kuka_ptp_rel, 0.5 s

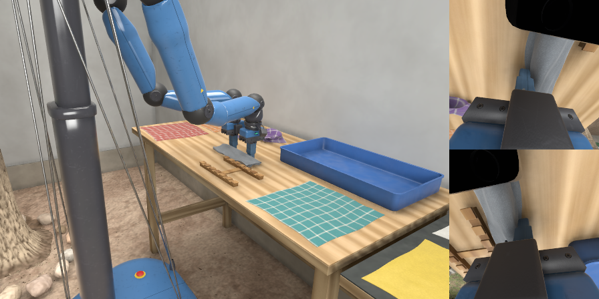R joints -19 17 75 2 -91 -71, 517 -59 15, 0 4 -100, 100 1 0, 0. L joints -18 16 76 1 -91 -72, 515 65 14, 1 -3 -100, -100 0 -1, 0. Torso joints 735. Base. Camera -263 -1061 478, 52 79 -32, 84 -54 1

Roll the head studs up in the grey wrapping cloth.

R: PTP_REL {A1 -0.33, A2 -0.76, A3 0.66, A4 -0.82, A5 1.88, A6 0.24}
L: PTP_REL {A1 -0.11, A2 -0.94, A3 0.96, A4 -0.52, A5 1.96, A6 0.09}
